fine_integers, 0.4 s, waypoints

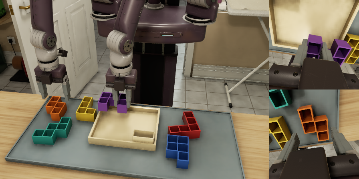R 374 -315 84, 0 0 -100, 0 -100 0, 78. L 398 -61 99, 0 0 -100, 1 -100 0, 32. Base. Camera 1099 91 650, -81 -13 -57, -15 99 -1
37400,-31471,8395,-31402,-7,29,7800,39781,-6127,9880,31393,95,17,3185,0,0,0

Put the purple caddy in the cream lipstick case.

37346,-31470,8417,-31413,-7,24,7800,39655,-6076,8105,31490,89,-15,0,-2,-3,2
